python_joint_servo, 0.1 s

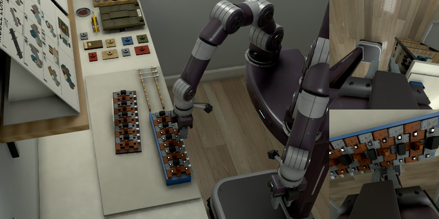R joints -29 31 30 87 0 32 30, 424 10 53, 1 0 -100, -2 -100 0, 21. L joints 55 2 27 120 0 31 34, 220 419 144, 0 -1 -100, 100 -1 0, 30. Torso joints 728. Base. Camera 721 1076 1331, -15 -68 -72, -98 21 0
right.servo_j([-0.499, 0.539, 0.517, 1.515, -0.001, 0.560, 0.518])
right.gripper.move(0.021)
left.servo_j([0.964, 0.032, 0.468, 2.100, 0.006, 0.546, 0.591])
left.gripper.move(0.030)
torso.move(0.728)
base.move(0.000, 0.000, 0.000)

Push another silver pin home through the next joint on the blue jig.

right.servo_j([-0.502, 0.531, 0.519, 1.522, -0.010, 0.558, 0.529])
right.gripper.move(0.026)
left.servo_j([0.963, 0.031, 0.468, 2.101, 0.005, 0.546, 0.592])
